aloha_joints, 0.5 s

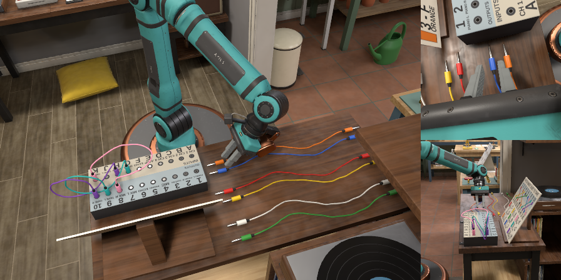R joints -47 -5 120 -31 85 -53, 450 251 862, 19 -56 -81, -95 -32 0, 26. Camera 1148 280 1726, -67 -7 -74, -5 100 -6
[-0.825, -0.087, 2.097, -0.546, 1.481, -0.924, 0.23]

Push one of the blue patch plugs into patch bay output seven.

[-0.803, -0.063, 2.164, -0.557, 1.398, -0.887, 0.23]
